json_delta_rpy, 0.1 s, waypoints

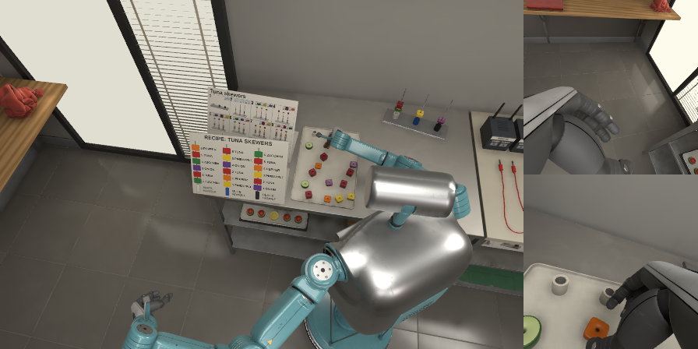R 642 -198 43, 29 20 -94, 54 -84 -1, 28, tips 15 17 124, 15 76 126, 6 44 74. L 218 684 340, 37 -64 -67, -52 -74 42, 36, tips 15 -21 125, 21 -72 126, 4 -72 125. Base. Camera -176 470 1433, 49 -19 -85, -45 -89 -6

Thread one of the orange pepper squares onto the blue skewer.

{"right": {"position": {"x": 1.2, "y": 0.4, "z": -22.8}, "rotation": {"roll": -0.3, "pitch": -0.6, "yaw": 0.0}, "grip": 0.16, "thumb": {"thumb_x": 0.0, "thumb_y": 8.7, "thumb_z": 0.0}, "index": {"index_x": 0.0, "index_y": -9.9, "index_z": 0.0}, "middle": {"middle_x": -0.1, "middle_y": 0.1, "middle_z": -0.4}}, "left": {"position": {"x": -0.5, "y": 0.3, "z": 0.1}, "rotation": {"roll": 0.0, "pitch": 0.0, "yaw": -0.8}, "thumb": {"thumb_x": 0.0, "thumb_y": -0.1, "thumb_z": 0.0}, "index": {"index_x": 0.0, "index_y": -0.1, "index_z": 0.0}, "middle": {"middle_x": 0.7, "middle_y": -0.5, "middle_z": 0.4}}, "base": {"forward": -0.2, "left": -0.2, "turn_left": 0.0}}
